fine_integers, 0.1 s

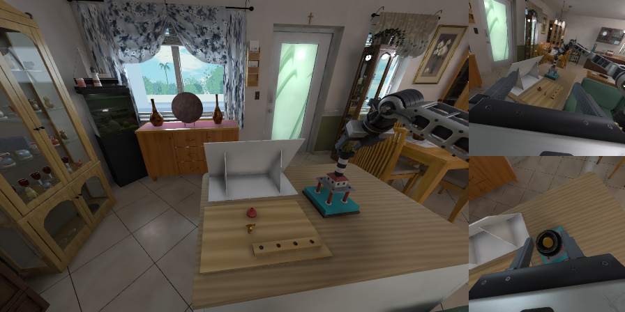R 569 -518 271, 59 -17 -79, -27 -96 0, 55. L 362 253 398, 41 -91 -7, -91 -40 -5, 110. Base. Camera 130 -17 494, 88 -16 -45, -18 -98 0
56895,-51842,27076,28625,-3944,9839,5457,36176,25268,39833,15565,-10715,15035,11000,0,0,0

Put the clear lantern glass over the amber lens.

56912,-51752,29277,28695,-3998,9870,6256,36157,25288,39865,15563,-10717,15040,11000,2,-6,-2
